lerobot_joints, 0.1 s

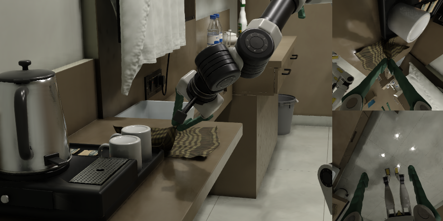R joints 160 -2 -109 94 -67 35 -173, 512 23 1010, 0 0 -100, 0 -100 0, 124. L joints 120 137 -148 50 33 78 19, -65 836 836, 76 -7 -65, 61 43 67, 2. Torso joints 335. Camera -1189 1466 1182, 86 -45 -24, -47 -88 -3
{"right_j1.pos": 160.5, "right_j2.pos": -2.4, "right_j3.pos": -109.0, "right_j4.pos": 94.0, "right_j5.pos": -66.6, "right_j6.pos": 34.6, "right_j7.pos": -172.5, "right_grip.pos": 100, "left_j1.pos": 119.7, "left_j2.pos": 137.0, "left_j3.pos": -147.8, "left_j4.pos": 50.1, "left_j5.pos": 32.8, "left_j6.pos": 78.0, "left_j7.pos": 18.9, "left_grip.pos": 2, "t1.pos": 335.3}

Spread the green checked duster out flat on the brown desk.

{"right_j1.pos": 160.5, "right_j2.pos": -2.4, "right_j3.pos": -109.0, "right_j4.pos": 94.0, "right_j5.pos": -66.6, "right_j6.pos": 34.6, "right_j7.pos": -172.6, "right_grip.pos": 100, "left_j1.pos": 122.7, "left_j2.pos": 138.6, "left_j3.pos": -148.0, "left_j4.pos": 48.6, "left_j5.pos": 21.7, "left_j6.pos": 81.0, "left_j7.pos": 5.6, "left_grip.pos": 4, "t1.pos": 335.3}
